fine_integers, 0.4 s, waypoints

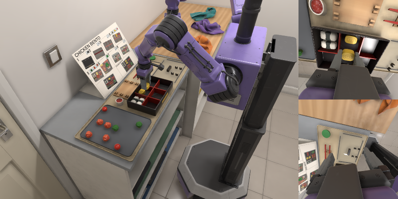R 464 -260 217, 0 0 -100, -93 -37 0, 94. L 468 114 93, 0 0 -100, -3 -100 0, 38. Base. Camera 34 916 850, 34 -64 -69, -90 -43 -4
46410,-26008,21667,-25941,17623,-3,9400,46811,11450,9252,-31404,476,-19,3807,0,0,0

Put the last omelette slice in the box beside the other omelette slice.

46437,-25961,21697,-25938,17622,0,9400,46661,10998,8689,-31408,170,-15,3598,2,-1,-2
